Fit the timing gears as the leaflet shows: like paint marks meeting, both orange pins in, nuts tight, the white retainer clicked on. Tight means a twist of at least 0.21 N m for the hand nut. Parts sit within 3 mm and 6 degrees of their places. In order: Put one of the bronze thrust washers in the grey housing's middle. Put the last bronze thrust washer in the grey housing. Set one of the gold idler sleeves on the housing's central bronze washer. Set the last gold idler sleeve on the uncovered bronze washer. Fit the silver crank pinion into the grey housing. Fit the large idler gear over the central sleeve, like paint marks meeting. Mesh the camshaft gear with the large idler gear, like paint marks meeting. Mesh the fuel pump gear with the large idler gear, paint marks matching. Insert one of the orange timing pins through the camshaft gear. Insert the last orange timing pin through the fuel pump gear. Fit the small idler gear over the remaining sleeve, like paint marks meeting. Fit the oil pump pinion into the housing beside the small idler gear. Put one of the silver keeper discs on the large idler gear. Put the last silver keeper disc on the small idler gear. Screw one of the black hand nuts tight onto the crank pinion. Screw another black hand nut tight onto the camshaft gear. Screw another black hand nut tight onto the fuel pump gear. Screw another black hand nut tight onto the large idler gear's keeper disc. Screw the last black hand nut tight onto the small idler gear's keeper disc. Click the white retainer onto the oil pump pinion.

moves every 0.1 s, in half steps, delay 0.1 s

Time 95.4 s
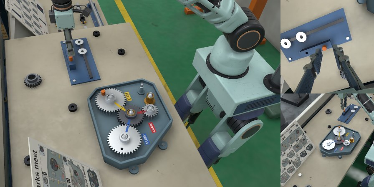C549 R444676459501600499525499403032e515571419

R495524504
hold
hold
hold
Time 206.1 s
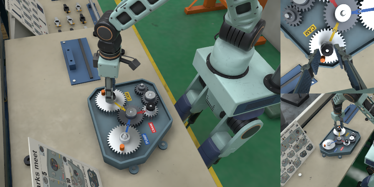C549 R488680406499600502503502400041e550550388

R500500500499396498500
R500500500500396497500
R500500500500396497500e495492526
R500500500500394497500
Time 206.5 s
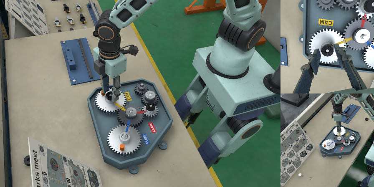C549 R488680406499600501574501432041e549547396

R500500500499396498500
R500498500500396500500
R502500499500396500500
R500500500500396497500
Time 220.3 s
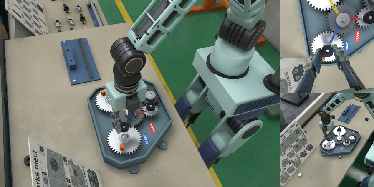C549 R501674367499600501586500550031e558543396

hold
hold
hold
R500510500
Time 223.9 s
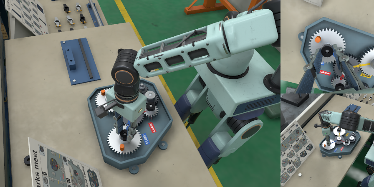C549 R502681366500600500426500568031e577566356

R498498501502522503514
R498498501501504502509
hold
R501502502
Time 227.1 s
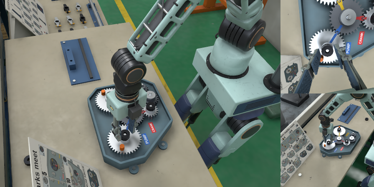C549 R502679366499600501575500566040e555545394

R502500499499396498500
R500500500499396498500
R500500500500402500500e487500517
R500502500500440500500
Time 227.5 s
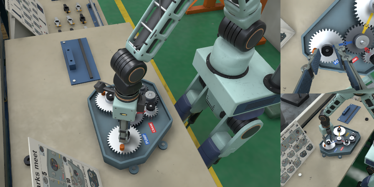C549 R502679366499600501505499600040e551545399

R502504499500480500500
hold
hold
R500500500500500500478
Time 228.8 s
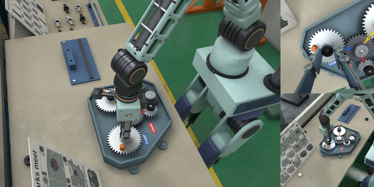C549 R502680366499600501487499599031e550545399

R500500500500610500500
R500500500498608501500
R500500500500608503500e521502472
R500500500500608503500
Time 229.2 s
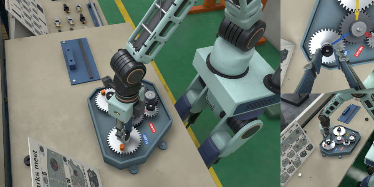C549 R502680366500600501559500581031e553545395

R500500500500608503500
R500500500500610503500
R500500500500610503500
R500500500500608503500e523506471
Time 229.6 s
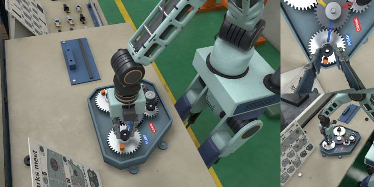C549 R502680366500600501599500511031e557546390

R500500500501608504500
R500500500502608503500
R500500500502608503500
R500500500502610503500
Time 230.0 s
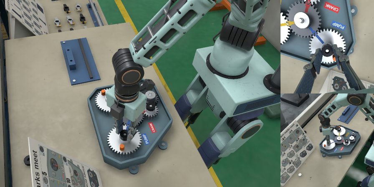C549 R502680366500600500576500435031e561548384

R498500501502610503500e526512464
R498500501502608503500
R498500501502608503500
R498500501501608502500e528520460
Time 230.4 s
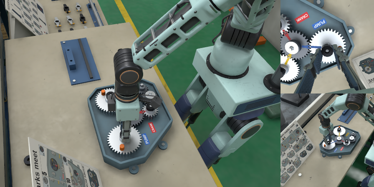C549 R502680366500600500502500400031e565550377

R498500501501606502500
R498500501502606503500
R498500501501608502500
R498500501501610502500
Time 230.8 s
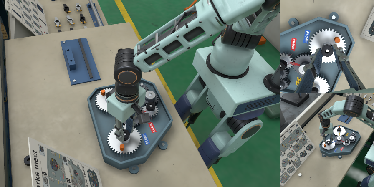C549 R502680366500600500429500430031e570555369

R498500501500608503500e528532460
R498500501501608504500
R498498501502610503500
R498498501502610503500
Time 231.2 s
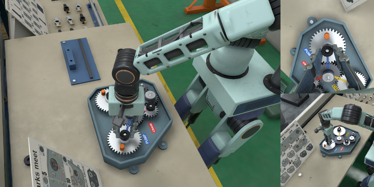C549 R502680366500600500400500506031e575561361

R498498501501608504500
R498498501501602504500e524536468
R498498501502562503500
R498498501502522503514
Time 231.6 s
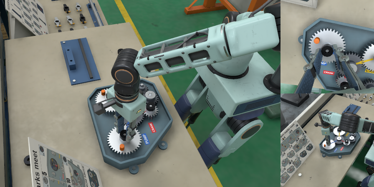C549 R502680366500600500435500576031e579568354

R498498501501502502509
hold
hold
R503502500503496500500
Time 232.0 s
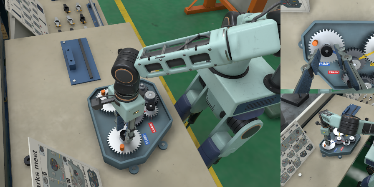C549 R502680366499600500443500582040e579569353

R503500500502484499500
R500498500500464500500
R498498501500434500500
R501498502502408499500
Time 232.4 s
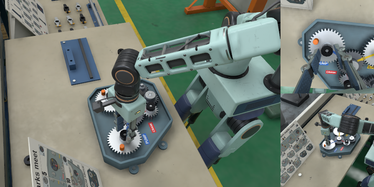C549 R502680366499600501432499574040e579568354

R500498500500398497500e484468529
R500500500500394497500
R500500500500396500500
R500500500500394500500
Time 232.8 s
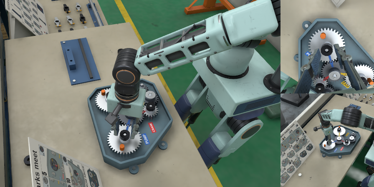C549 R502680366500600501400500509040e575561361

R500500500500396497500e481476531
R499500498500394497500
R500500500502394499500
R500498500502394499500
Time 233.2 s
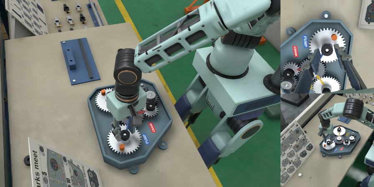C549 R502680366499600501425500434040e571555368

R502500499500396497500e480480530
R502500499500396497500
R500500500499396498500
R500500500499396498500
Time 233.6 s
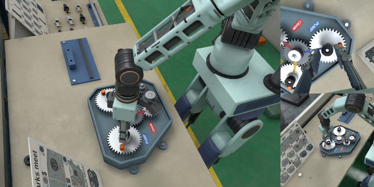C549 R502680366499600501495501400040e566551376

R500500500502396499500e483490527
R500500500502396499500
R500500500500396497500
R500500500500396497500e483492525
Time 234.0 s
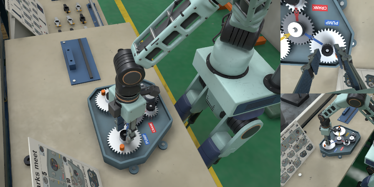C549 R502680366499600501568501427040e562548383

R500500500499396498500
R502500499499394498500
R500500500500396500500
R500500500502394499500e487496519
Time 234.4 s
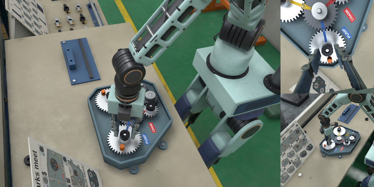C549 R502680366499600500600501498040e558546389

R500498500502396499500
R500500500499396498500
R500500500499396498500
R500500500502396499500
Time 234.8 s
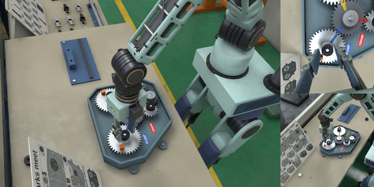C549 R502680366499600501571500571040e554545394

R500500500502394499500e486498518
R500500500499404498500
R500502500499440498500
R500504500500478500500
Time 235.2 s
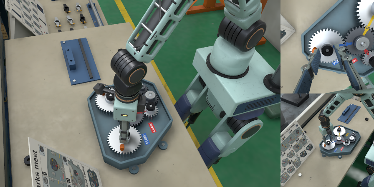C549 R502680366499600501501499600040e551545399

hold
hold
hold
R500500500500502500478
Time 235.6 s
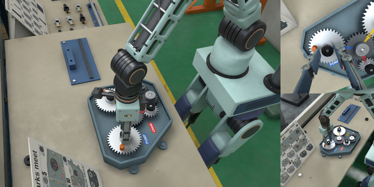C549 R502680366499600501491499600040e550545399

hold
hold
hold
hold
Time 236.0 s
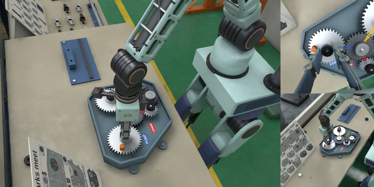C549 R502680366499600501492499600032e550545399

hold
hold
hold
R500500500500544500500
R500500500498590501500
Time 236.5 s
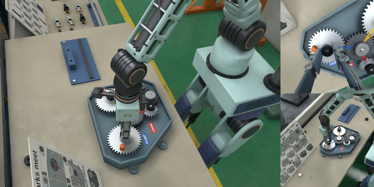C549 R502680366499600501492499600031e550545399

R500500500498606501500e520502473
R500500500498606501500
R500500500500608503500
R500500500500606503500
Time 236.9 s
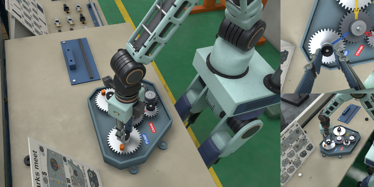C549 R502680366500600501561500579031e554546394

R500500500500606503500
R500500500500606503500
R500500500500606503500
R500500500500606503500e523506471
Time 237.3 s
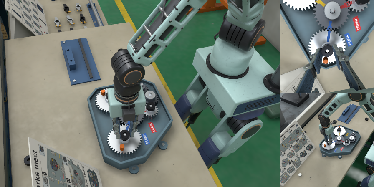C549 R502680366500600501600500509031e557546389

R500500500501606504500
R500500500501606504500
R500500500502606503500
R498500501501606502500
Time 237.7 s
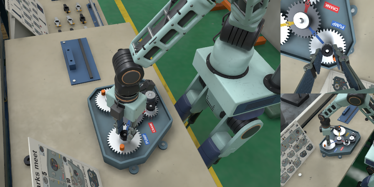C549 R502680366500600500575500434031e561548383

R498500501501606502500e524514465
R498500501502608503500
R500500500502608503500
R498500501502606503500
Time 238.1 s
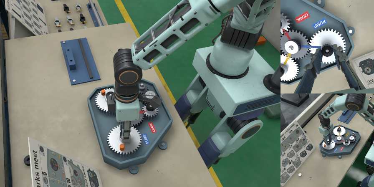C549 R502680366500600500504500400031e565551376

R498500501501606502500e526522461
R498500501501606502500
R498500501502608503500
R498500501502606503500
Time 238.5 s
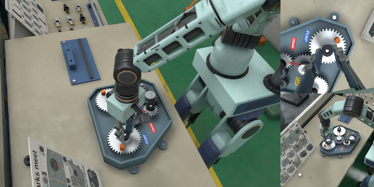C549 R502680366500600500430500429031e570555369

R498500501501606504500
R498500501500608503500e526532461
R498500501500606503500
R498500501501606504500
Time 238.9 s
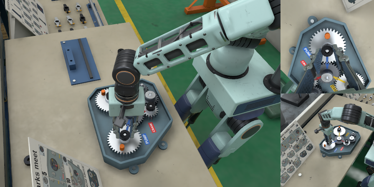C549 R502681366500600500400500502031e575561361

R498500501501606504500
R498500501502598503500e524536468
R498500501502562503500
R498500501502522503514
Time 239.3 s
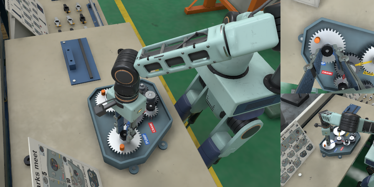C549 R502681366500600500431500572031e578568354

R498500501501504502510
hold
hold
R501500502501496502500
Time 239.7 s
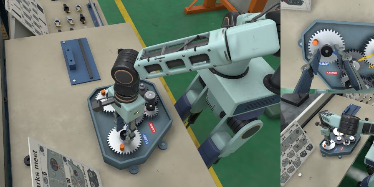C549 R502681366500600500439500579041e579570353

R501498502500482500500
R500496500500464500500
R500498500502434499500
R502500499502408499500e487474522
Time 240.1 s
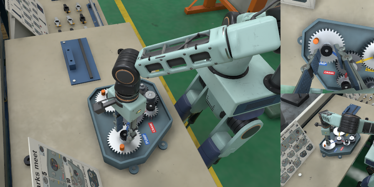C549 R502680366499600500428499570041e579568355

R500498500500398500500
R500500500500394497500
R500500500500394497500
R499500498502396499500e482472533
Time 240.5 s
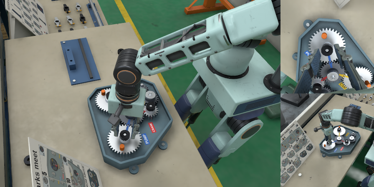C549 R502680366499600501400499502041e575561361

R500498500502396499500
R500500500500394497500e479476533
R500500500499396498500
R502500499499396498500
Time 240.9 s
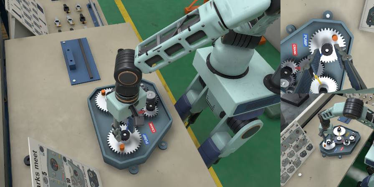C549 R502680366499600501429500430041e571555368

R500500500502396499500
R498500501502394499500e481486529
R500500500500394497500
R500500500500394497500
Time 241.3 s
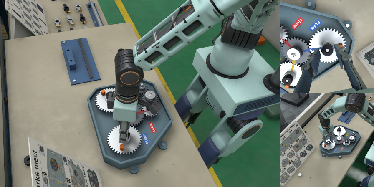C549 R502680366499600501501501400041e566551376

R500500500500396497500
R502500499499396498500e485488526
R500498500500396500500
R501500502502394499500
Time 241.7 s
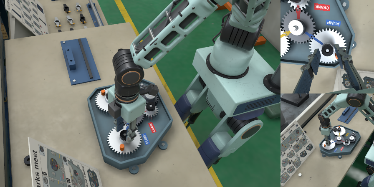C549 R502680366499600501572501431041e562548382

R500500500500396497500
R499500498499396498500
R500500500500396500500
R503500500502396499500e487496519
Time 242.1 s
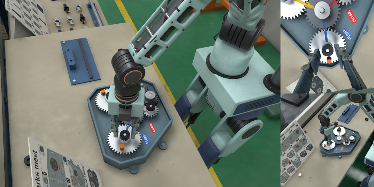C549 R502680366499600501600501505041e557546389

R502500499500396497500
R500500500499394498500
R498500501499396498500
R500500500500396500500e487498519
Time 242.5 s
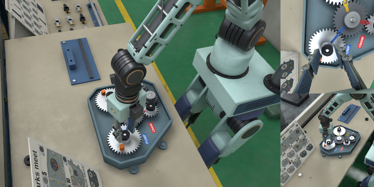C549 R502680366499600501566500575041e554545394

R500500500500396500500
R502500499502404499500
R500502500502440499500
R500504500
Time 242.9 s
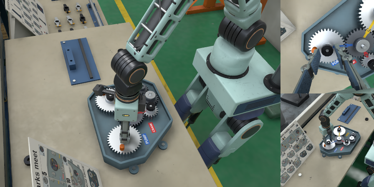C549 R502680366499600501495499600041e551545399

hold
hold
R500500500500500500477
hold
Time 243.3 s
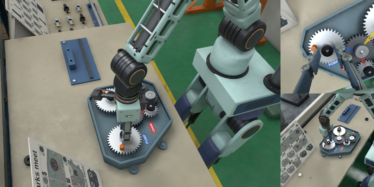C549 R502681366499600501486499599041e550545399

hold
hold
hold
hold
